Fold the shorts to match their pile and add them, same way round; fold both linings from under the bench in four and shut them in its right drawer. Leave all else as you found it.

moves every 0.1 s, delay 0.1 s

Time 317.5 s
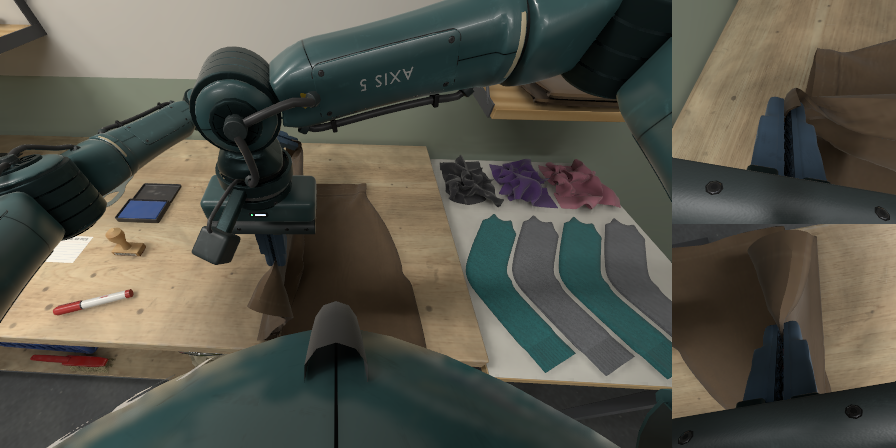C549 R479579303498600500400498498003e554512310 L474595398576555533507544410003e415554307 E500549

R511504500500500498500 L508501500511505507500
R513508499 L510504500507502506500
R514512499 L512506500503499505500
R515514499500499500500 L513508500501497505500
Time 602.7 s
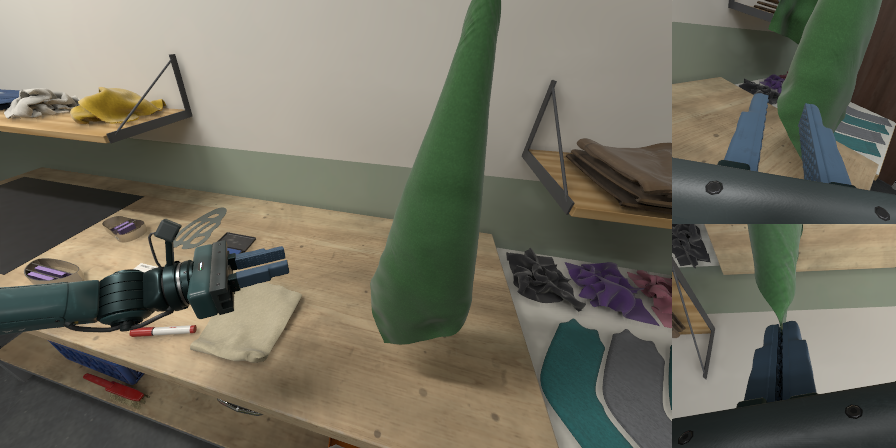C534 R534486335513587549401508511002e578480274 L478572331595498532532498405026e373542271 E500534

L499504499500501502500e500500500
L500502500500500501500
hold
hold
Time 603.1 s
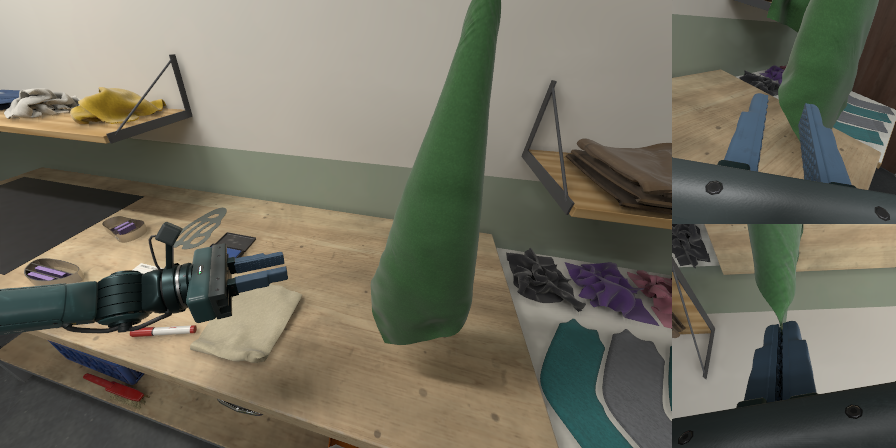C534 R534486335513587549401508511002e578480274 L478574331595500532532500405026e373543271 E500534

hold
R500500499500497504500
R499500499500495509500
R500501499500494511500
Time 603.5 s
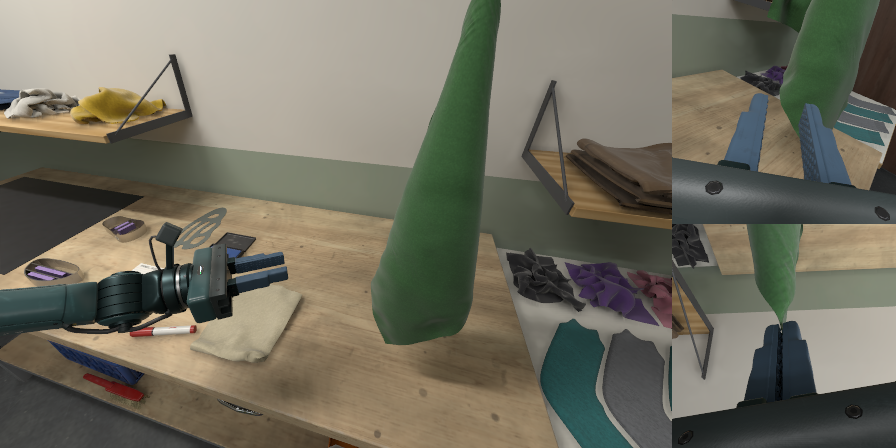C534 R534486335508587549400504509002e581482274 L478574331595500532532500405026e373543271 E500534

R500501499501494511500
R500500498501494511500
R500499498500494511500
R499500499500494511500
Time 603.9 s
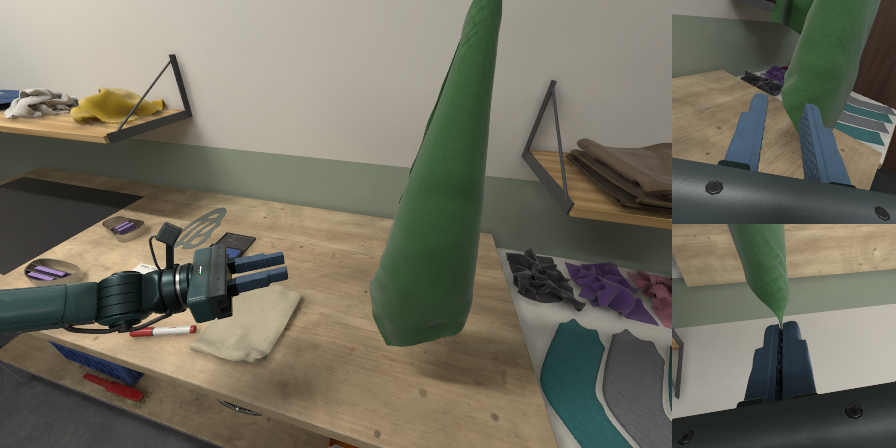C534 R534486334489586550401488500002e589486274 L478574331595500532532500405026e373543271 E500534

R499500499500494510500
R500500499499494509500
R500500499497493508500
R499500499496492507500
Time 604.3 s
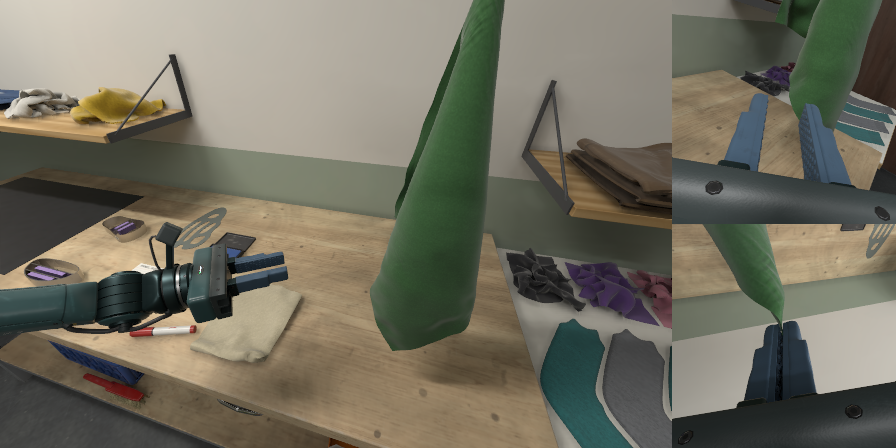C534 R534486334472584547404473491002e594490275 L478573331595500532532500405026e373543271 E500534

R499500499496492506500
R499501499496492506500
R500500499496493506500
R500500499496493507500
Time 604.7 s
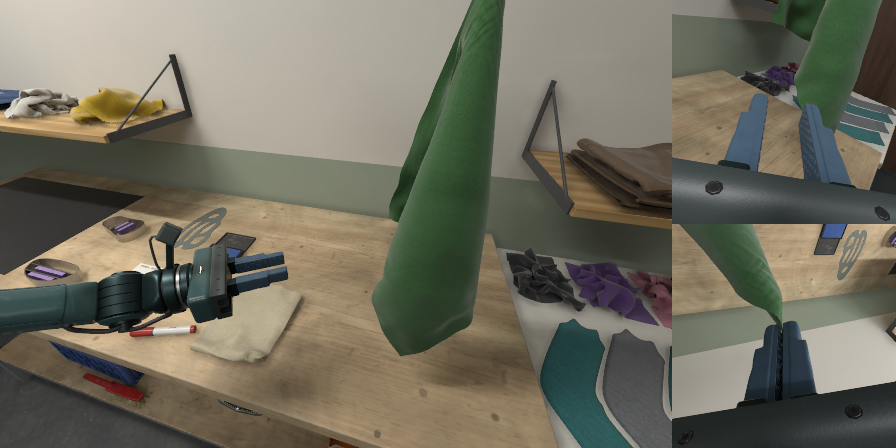C534 R533486333459583538409464482002e596493278 L478573331595500532532500405026e373543271 E500534

R500500499496492507500
R500500499496492507500
R500500499496492506500
R499500499495491505500
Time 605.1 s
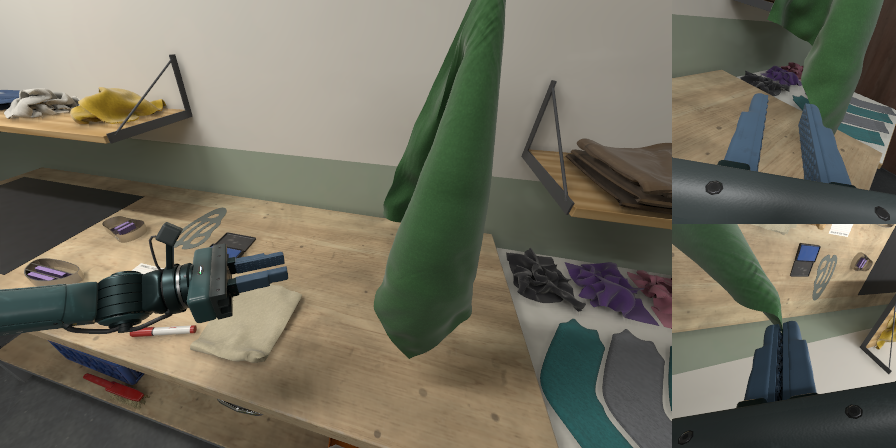C534 R533486333447580528415453474002e597496280 L478574331595500532532500405026e373543271 E500534

R499500500494490503500
R499501500494489502500
R499501500495489503500
R500500500495490503500e491500507
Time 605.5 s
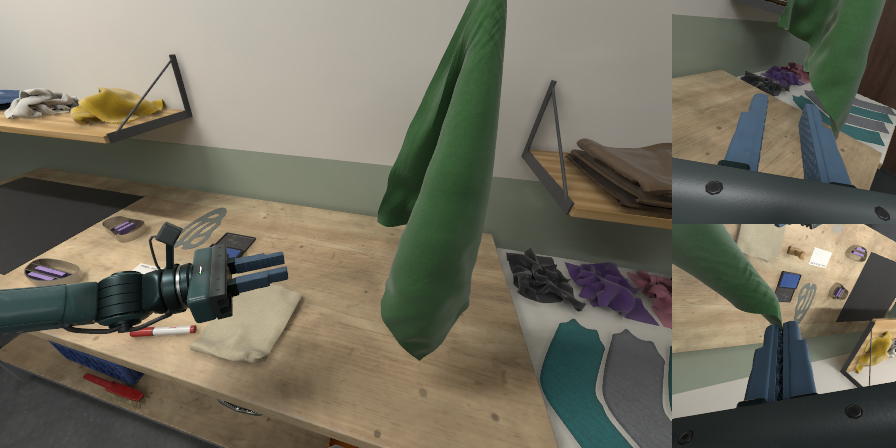C534 R533486333440579512423447465002e594498284 L478574331595500532532500405026e373543271 E500534

R501500500494490503500
R500500500494489502500
R499500500494490502500
R499500500497494502500
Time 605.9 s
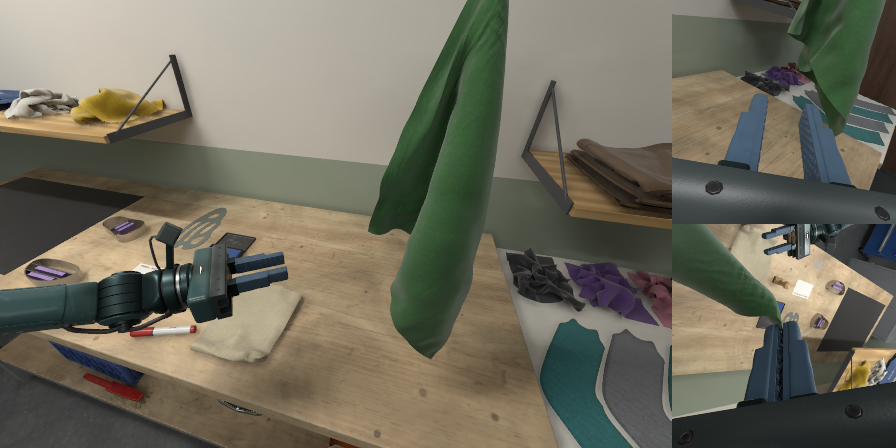C534 R533486333436577496431441458002e588498288 L478574331595500532532500405026e373543271 E500534

R500500500499498501500
hold
hold
hold
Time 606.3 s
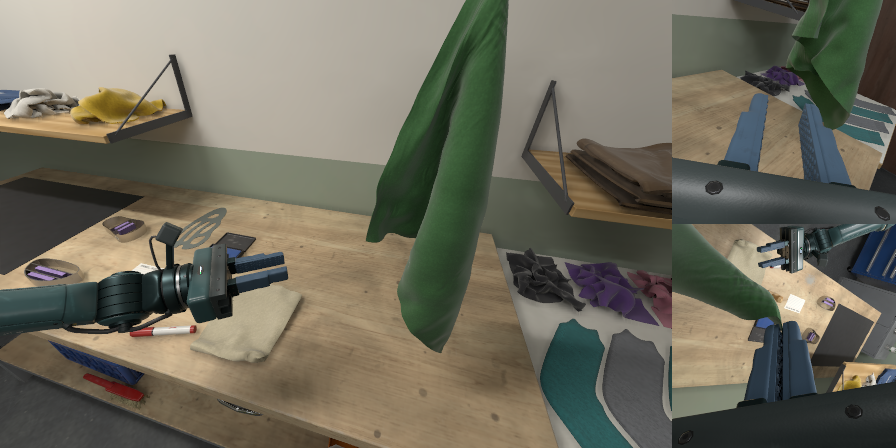C534 R533486333435576492433439457002e587498289 L478574331595500532532500405026e373543271 E500534

R500500500
hold
hold
hold
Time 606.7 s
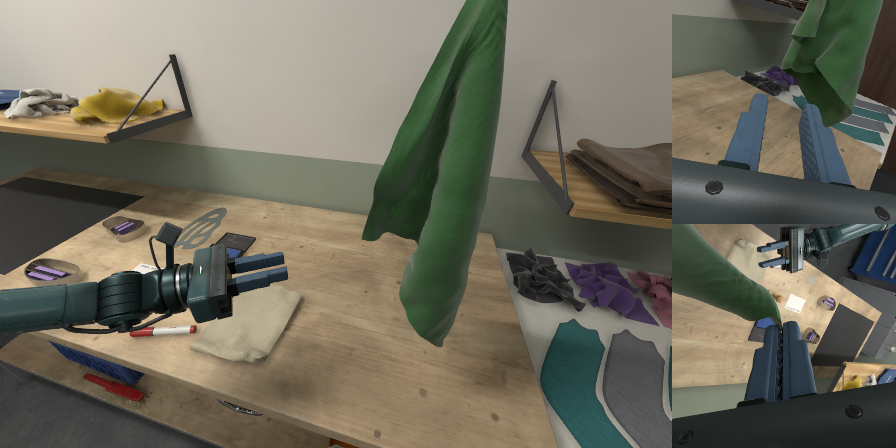C534 R533486333435576492433439457002e587498288 L478574331595500532532500405026e373543271 E500534

hold
hold
hold
hold
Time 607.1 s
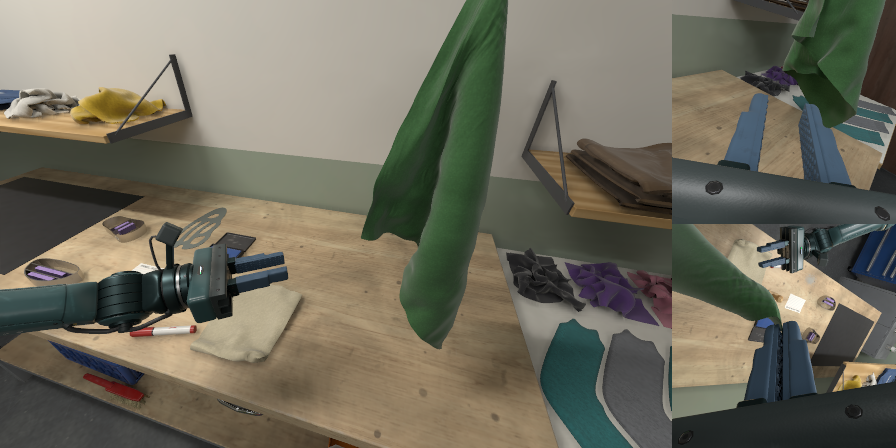C534 R533486333435576492433439457002e587498288 L478574331595500532532500405026e373543271 E500534

hold
hold
hold
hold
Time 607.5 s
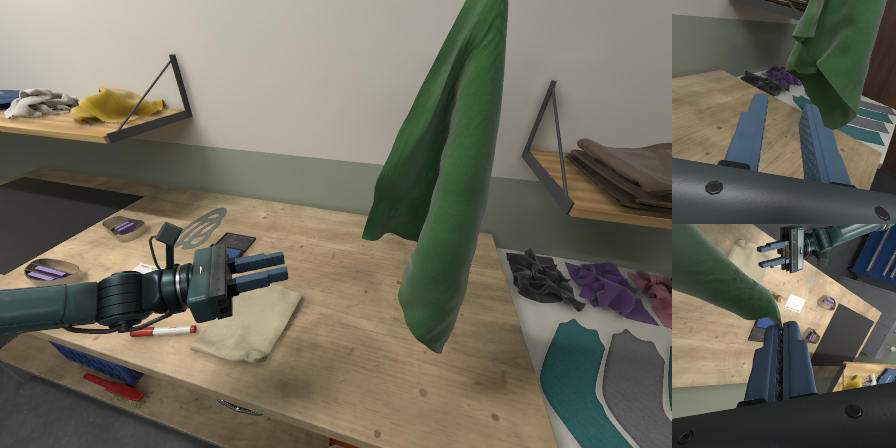C534 R533486333435576492433439457002e587498288 L478574331595500532532500405026e373543271 E500534

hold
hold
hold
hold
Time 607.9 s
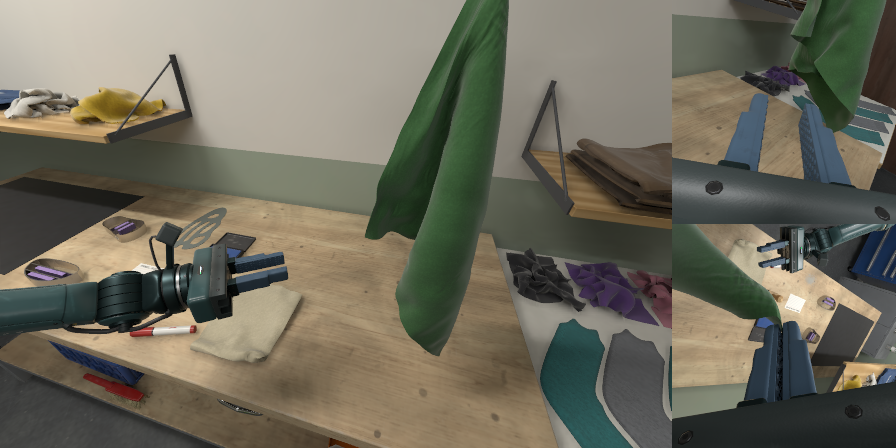C534 R533486333435576492433439457002e587498288 L478574331595500532532500405026e373543271 E500534

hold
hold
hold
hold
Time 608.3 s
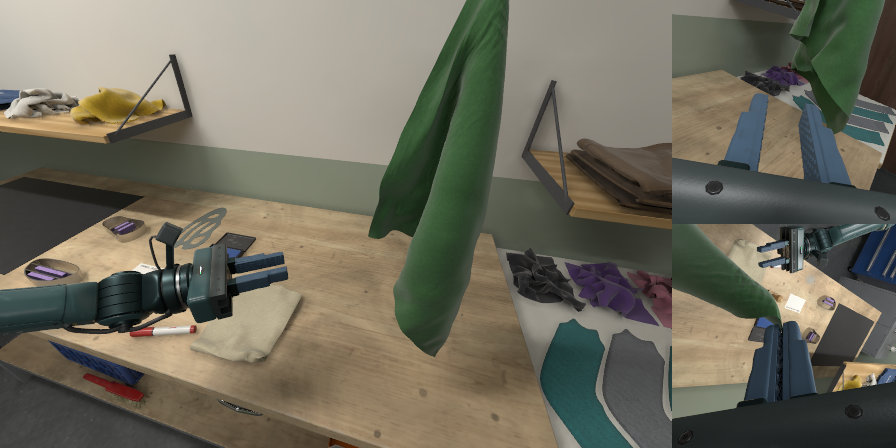C534 R533486333435576492433439457002e587498288 L478574331595500532532500405026e373543271 E500534

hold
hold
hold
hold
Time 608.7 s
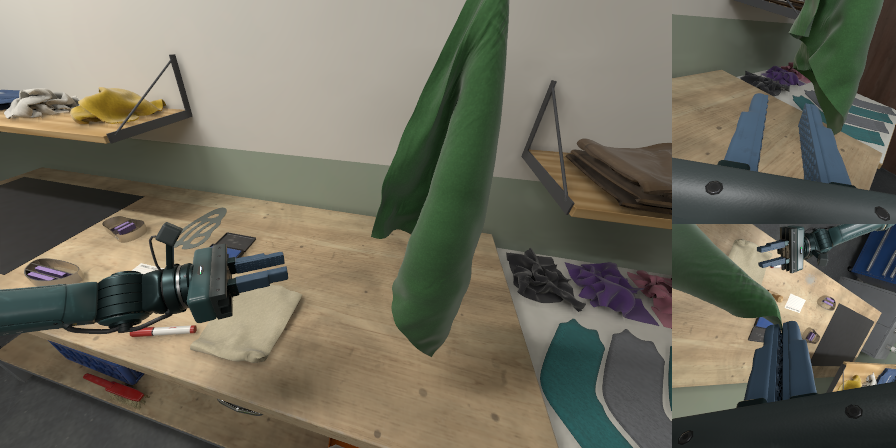C534 R533486333435576492433439457002e587498288 L478574331595500532532500405026e373543271 E500534

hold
L508495500500499501526
L517489500499499503500
L521487500498498504500
L520487500499498503500
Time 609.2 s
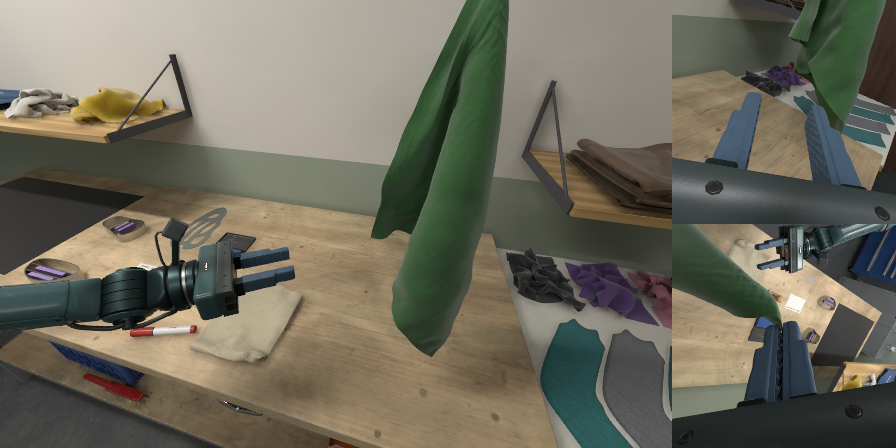C534 R533486333436576492433439457002e587498288 L483570331594503533533500406044e374542273 E500534

L520488500499498503500
L520488501499498503500
L520488500499498503500
L520488500499498504500
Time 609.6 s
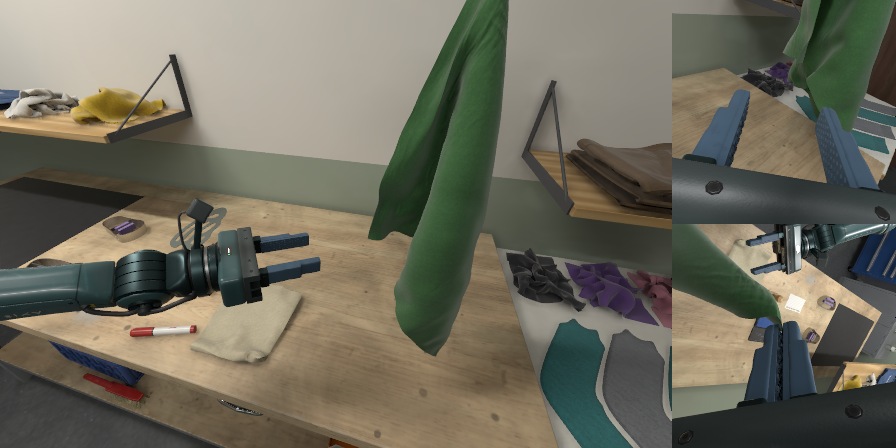C534 R533486333436576492433439457002e587498288 L491565331593508536536500407052e377544277 E500534

L520488500499498504500
L518488500499498503500
L510493500
L503497500
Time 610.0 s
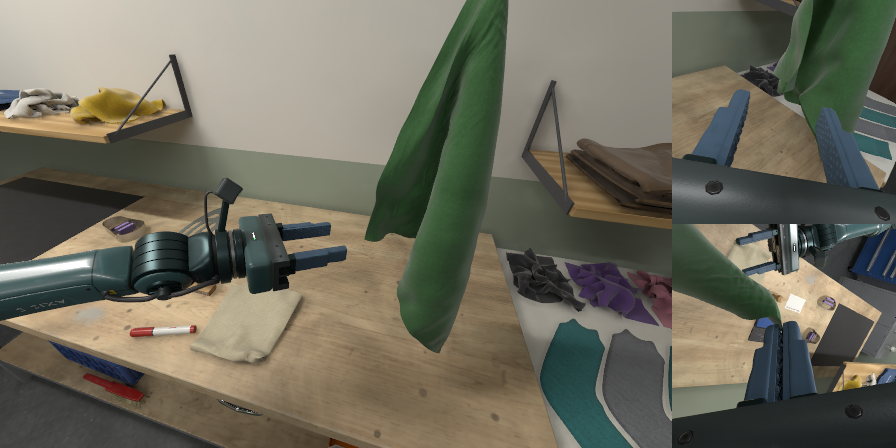C534 R533486333436576492433439457002e587498288 L499560331591514538538500408052e380553281 E500534

hold
hold
hold
hold
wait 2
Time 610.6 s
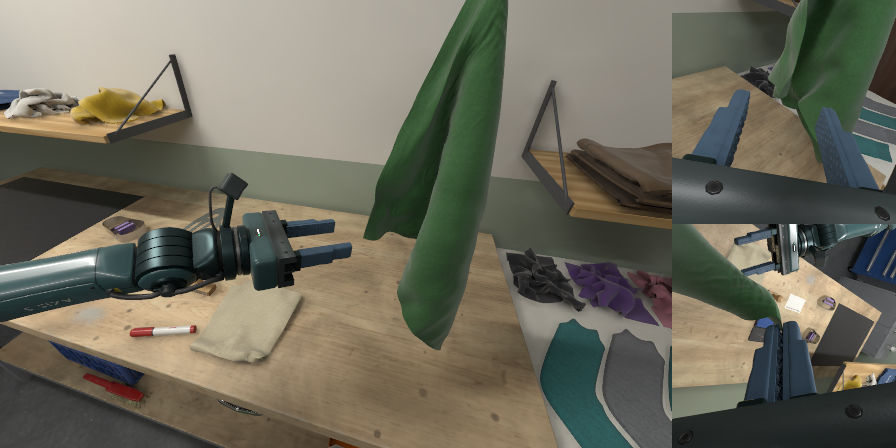C534 R533486333435576492433439457002e587498288 L500560331591514538538500408052e380553281 E500534

hold
hold
hold
hold
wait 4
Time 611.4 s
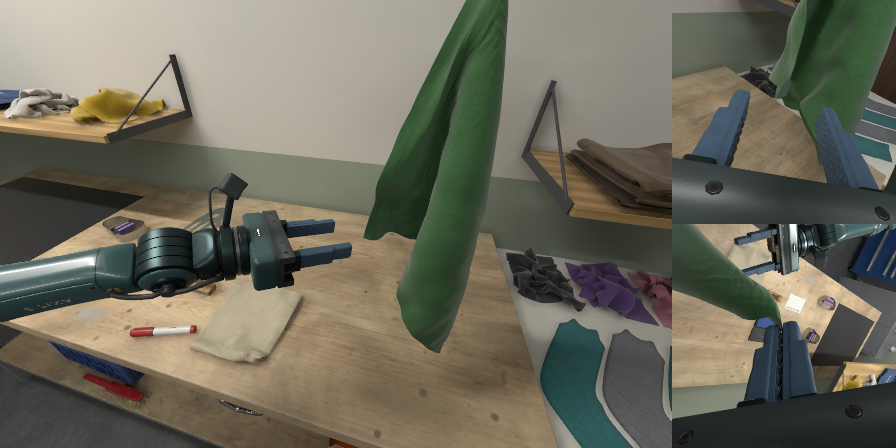C534 R533486333435576492433439457002e587498288 L500560331591514538538500408052e380553281 E500534

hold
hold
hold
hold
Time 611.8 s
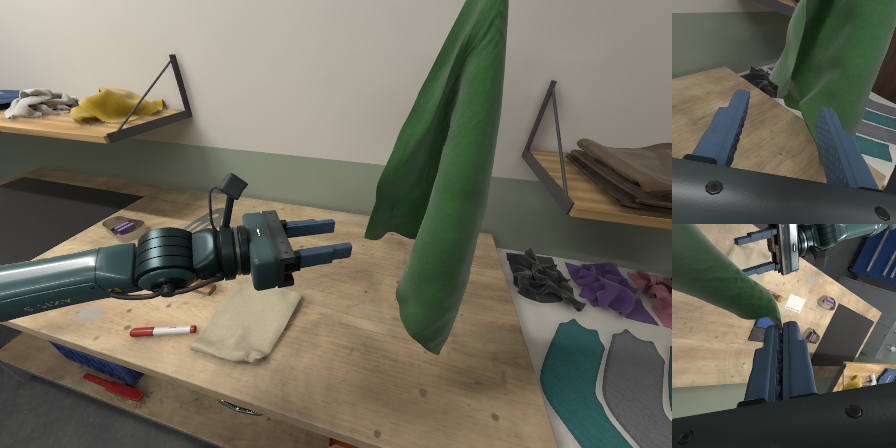C534 R533486333435576492433439457002e587498288 L500560331591514538538500408052e380553281 E500534

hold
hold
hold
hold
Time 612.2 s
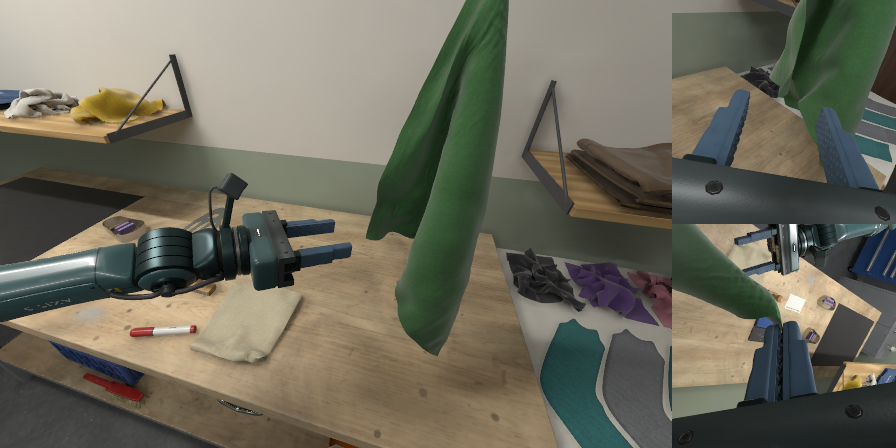C534 R533486333435576492433439457002e587498288 L500560331591514538538500408052e380553281 E500534

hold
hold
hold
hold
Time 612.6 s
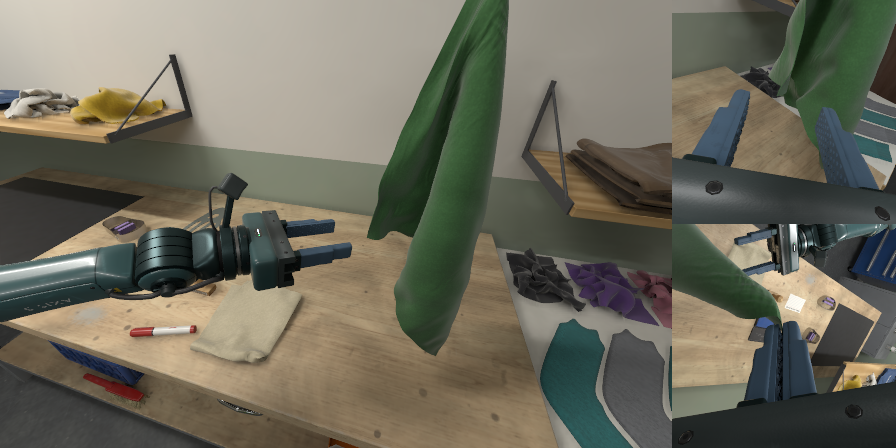C534 R533486333435576492433439457002e587498288 L500560331591514538538500408052e380553281 E500534

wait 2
L508501500499504501490
L512502503499507501500
L514501505499507501500
L511502507500506502500e522437516
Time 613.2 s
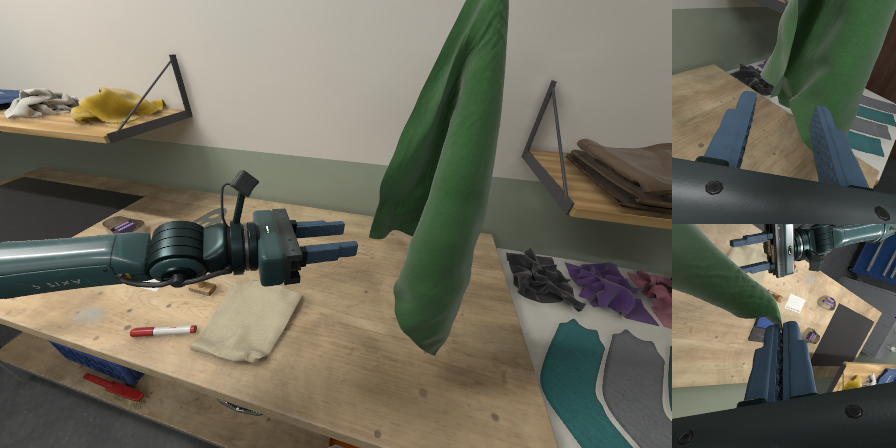C534 R533486333436576492433439457002e587498288 L504560332594515530531499405042e385537287 E500534

L509502507500507502500e526446514
L508502507500507502500
L509503504499505502500
L510502502500503501500
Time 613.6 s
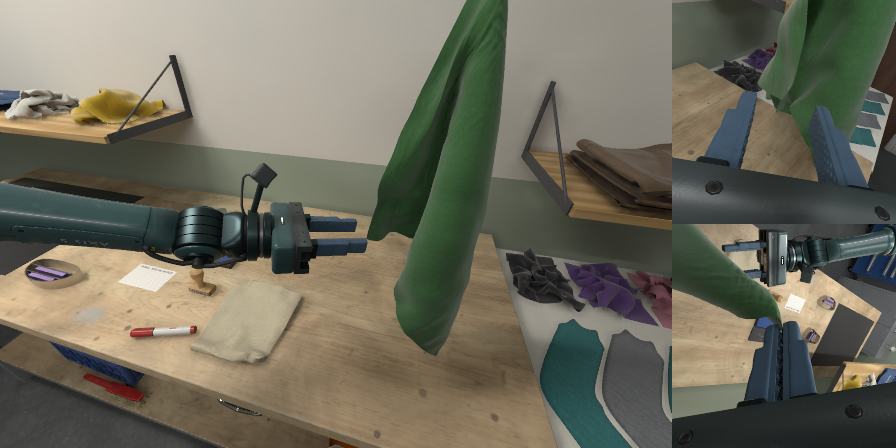C534 R533486333435576492433439457002e587498288 L508562334596517522522500402042e395521292 E500534

L510501501500503500500
L510501501
L511501502500502501500
L511502502500502501500
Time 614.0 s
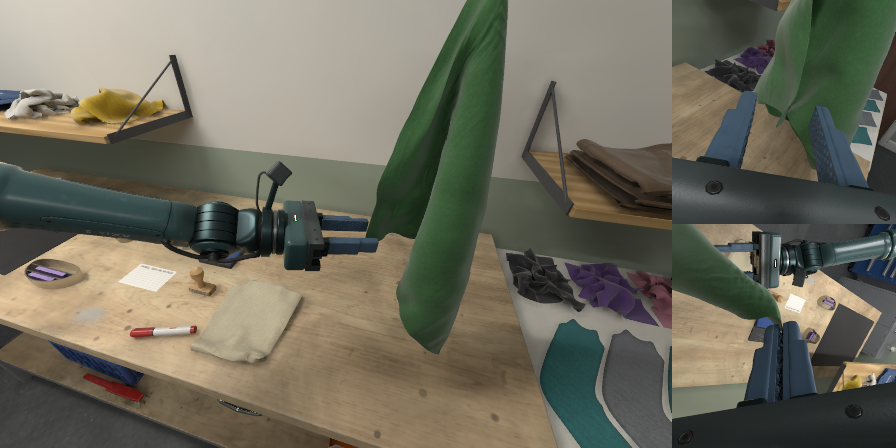C534 R533486333436576492433439457002e588498288 L513562335597517518518500402042e400520295 E500534

L510501502500502500500
L509501501500502499500
L505501501
L502500500
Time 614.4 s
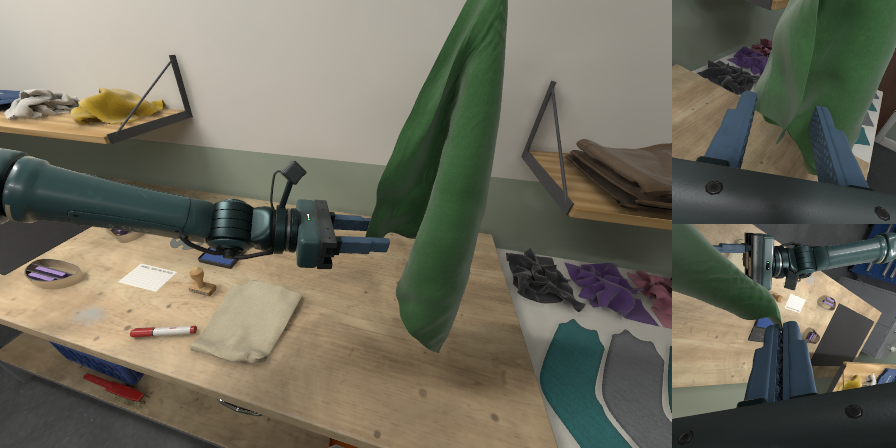C534 R533486333436576492433439457002e587498288 L516562336597517515516500401042e403520297 E500534

hold
hold
L499500500500500500486
L498501500500500500460
L498500500500500500462
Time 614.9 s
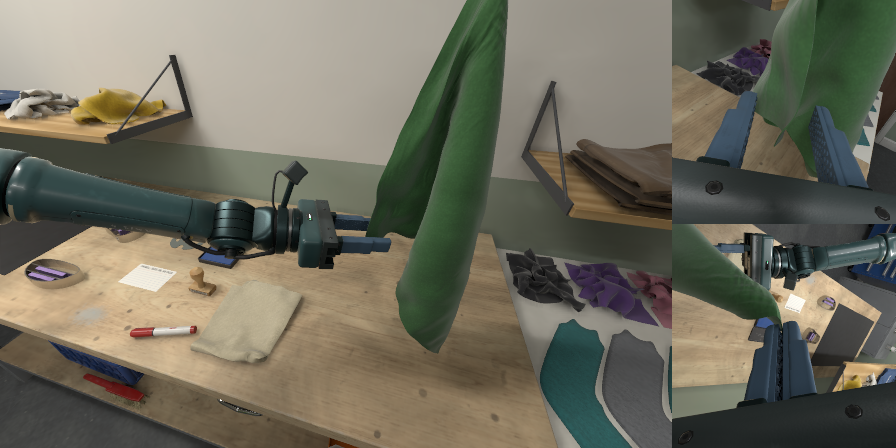C534 R533486333435576492433439457002e587498288 L516562336597517515516500401033e403520297 E500534

hold
hold
hold
hold
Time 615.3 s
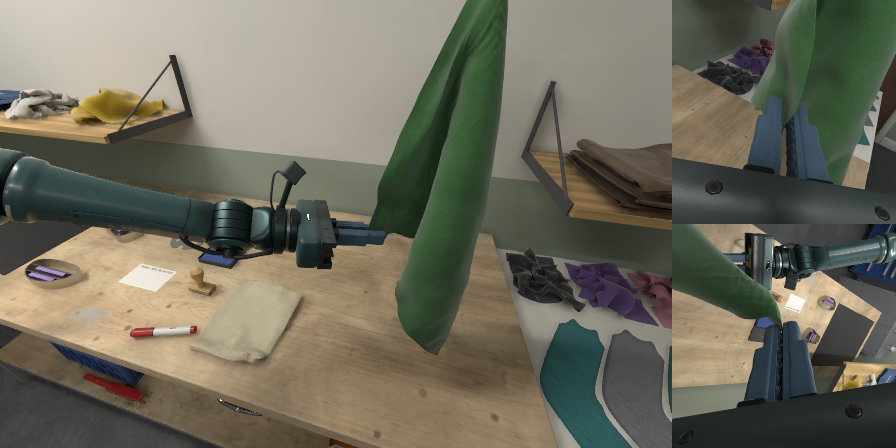C534 R533486333435576492433439457002e587498288 L516562336597517516516500401002e403519297 E500534

hold
hold
hold
hold
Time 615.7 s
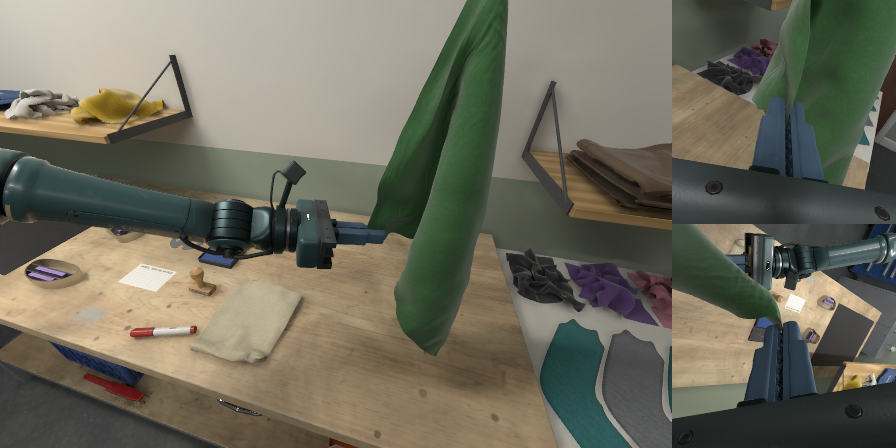C534 R533486333435576492433439457002e588498288 L516562336597517516516500401002e403519297 E500534

hold
R503502498499505499500 L499499500499495503500
R505504496499510499500 L498498501498490505500
R506503496499510499500 L498498500498490506500
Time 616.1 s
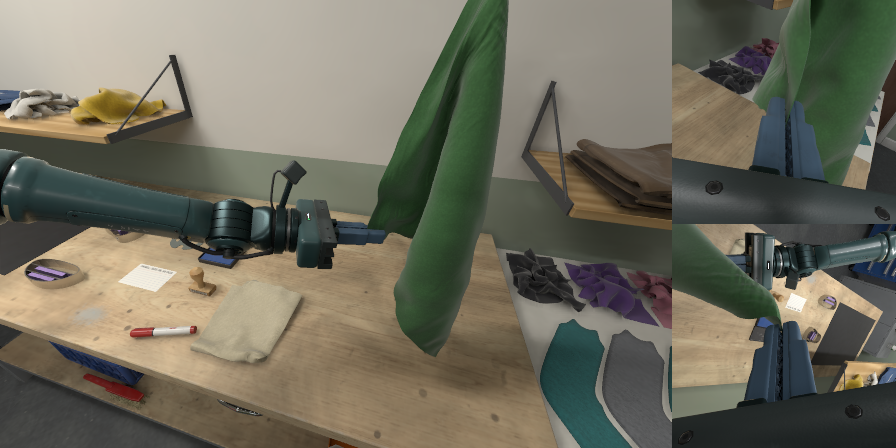C534 R534487332436577495431439461002e591499287 L516562336596520520521499402002e400522296 E500534

R505503497498509499500 L499499497498492505500
R504503498498509499500 L498499499498492505500
R505504497498510499500 L493499502498490505500
R506503496498511499500 L494497502499488506500
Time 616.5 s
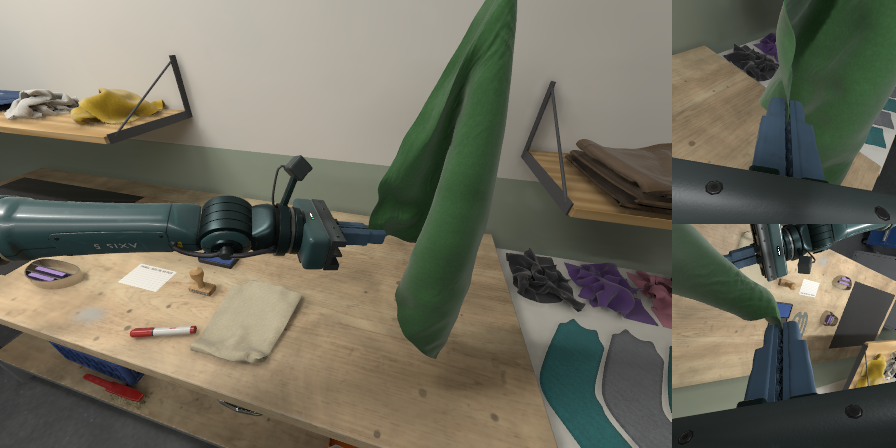C534 R536488331437577501426439472002e595500285 L515562335591528530532498405002e394539295 E500534

R508503495499512499500 L496496501498487506500
R507504495498512499500 L496496500498488506500
R508506495497513499500 L495496500497492507500
R508506494497514499500e514500485 L494494500495495508500
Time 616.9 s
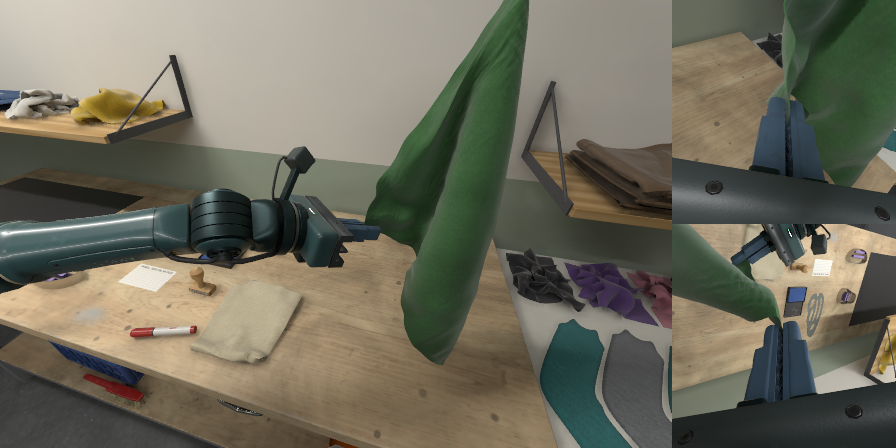C534 R539491329439579511421440489002e602501279 L512561336580538546550500413002e395546296 E500534

R508505493497515499500 L493493498495497508500
R509505492496515499500 L493493498495497508500
R509506493496516498500 L493493499495497508500
R509506493497516498500 L493493499495497508500
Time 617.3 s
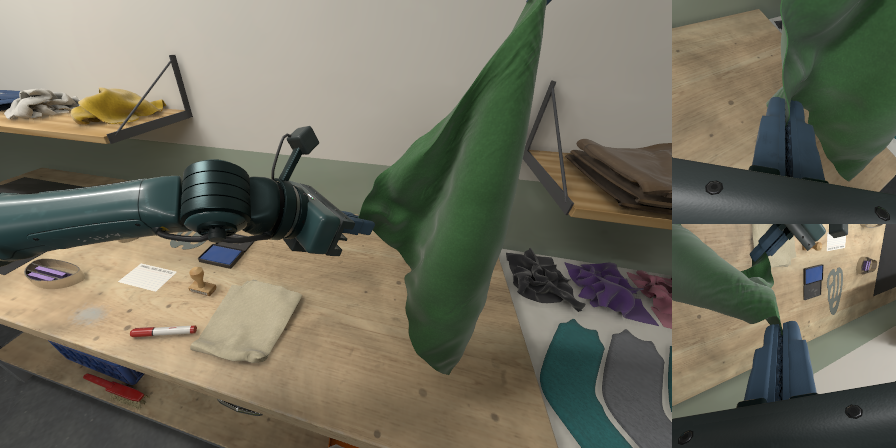C534 R543493326444580520420441511002e608501273 L509557335573550546554499416002e396537297 E500534

R509506492497515499500 L492493498495497508500e504480500
R509506492497515499500 L492492498496498509500e503478499
R510507491496515498500 L492490496499502509500
R511508490496515498500 L492488495501505510500
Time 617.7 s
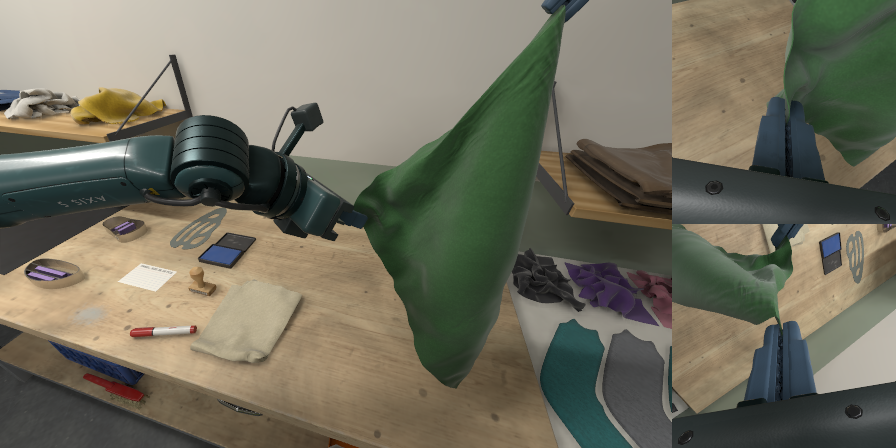C534 R546496322452583529423444532002e611502268 L506554334565562545556501417002e397529296 E500534

R511509490497516498500 L491486494502506511500
R512509490497516498500 L491486493502507511500
R512508489497515498500 L491486494502507510500
R511508489497516498500 L491486495502507510500
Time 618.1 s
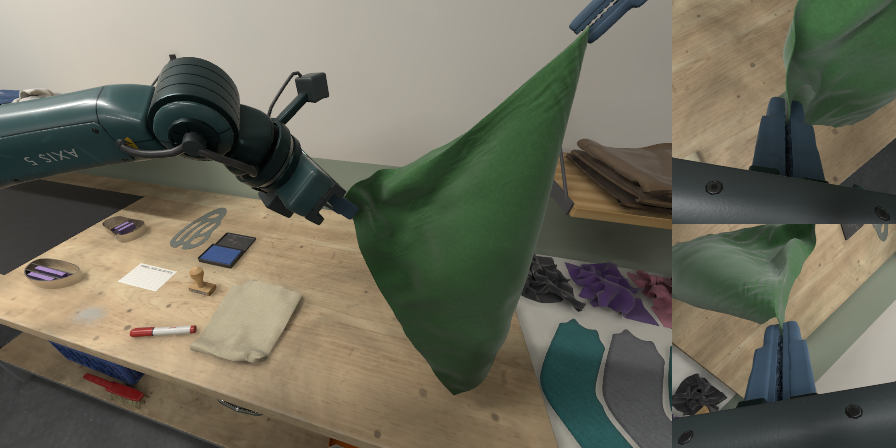C534 R551500318461585535432448552002e615503263 L502548331558570541547512412002e398523295 E500534

R511509490497516497500e505499487 L491486494502507511500
R512509489497515498500 L491486494503506511500
R510510489497515499500 L492487493503507511500
R508511489497516499500 L494487492502507511500
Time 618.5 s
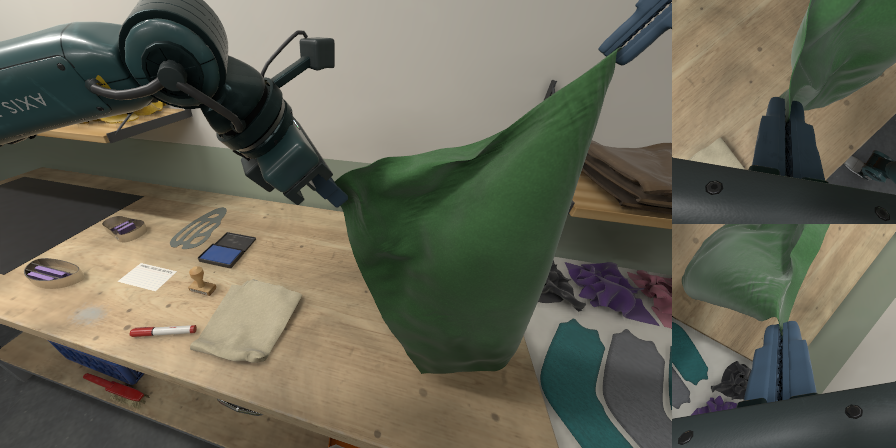C534 R556503313473588539445452569002e618503258 L498542329550578538535522409002e399517294 E500534

R508511489497516499500 L495488491502507511500
R508511488497515499500 L494487491502507511500
R508511488498515500500 L494487491502507510500
R507511488498515500500 L494487492502507510500
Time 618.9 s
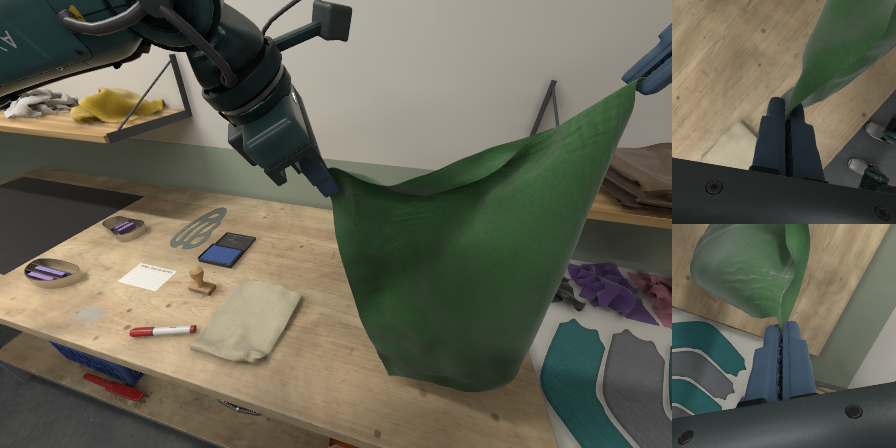C534 R559509308483590541462456582002e620505255 L495536325541584535521529407002e402511293 E500534

R507511488497515499500 L494487492503507511500
R507511488497515499500 L495488491503507511500
R505512489498515500500e503500492 L496490492502506511500
R503512490499516501500 L497491492502506511500
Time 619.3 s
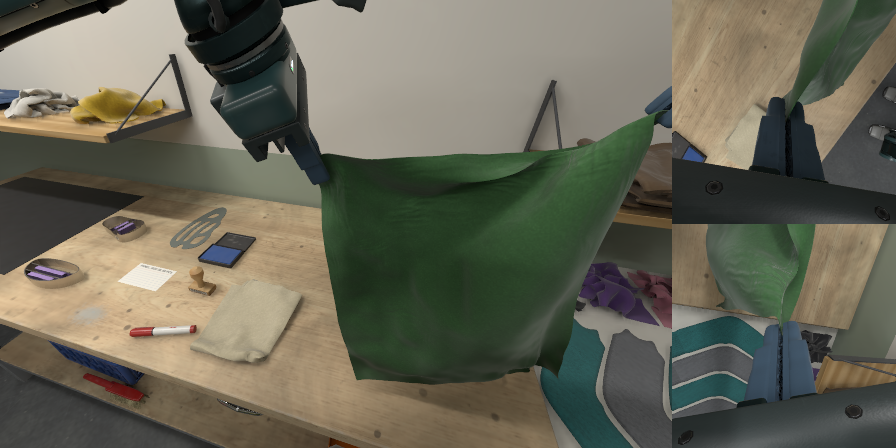C534 R562514303493591540482459589002e621505252 L493531321531588535506535406002e406505292 E500534

R502512490499516501500 L498492492502507510500e509483494
R502512490498515500500 L498492492502507510500e509482492
R502511489498515500500 L498491491502507511500
R502511489499515500500 L498491492503507511500
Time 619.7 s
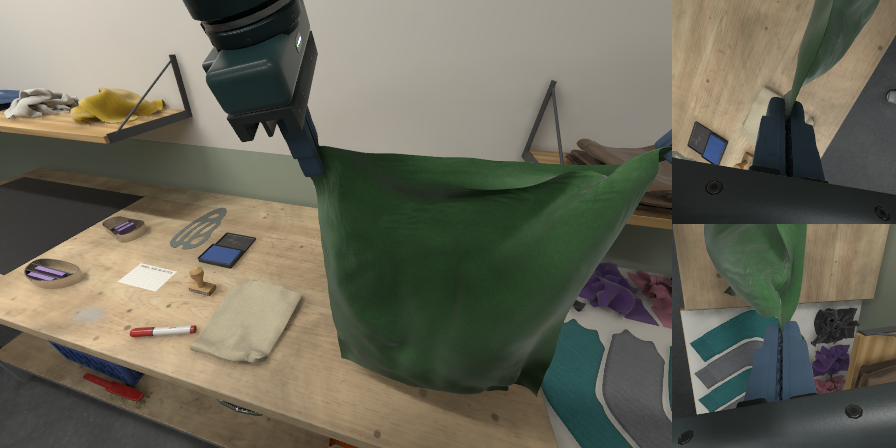C534 R563519299501592539501461592002e621505251 L492528318522591535492537407002e409500290 E500534

R502512490499515501500 L498491492503507510500
R502511491498514501500 L498492493502506509500
R501506494499509500500 L498496496501503506500
L499499499
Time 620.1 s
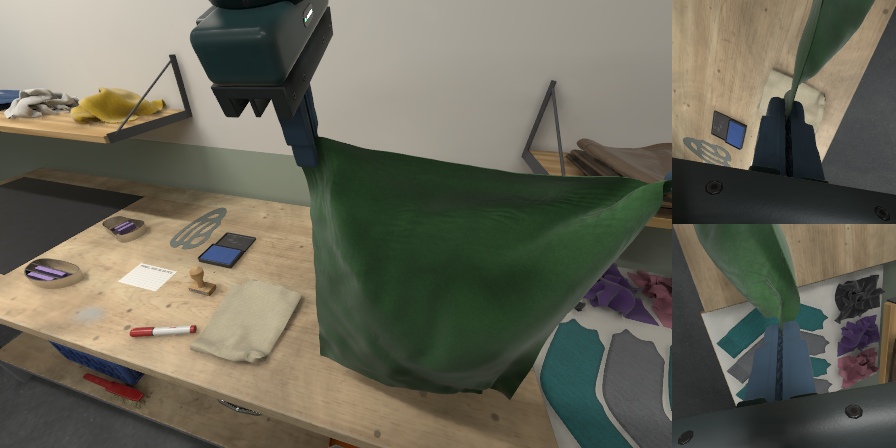C534 R564523295508593537522463590002e621505250 L491524314511593536477538410002e414495289 E500534

R500500500
hold
hold
hold
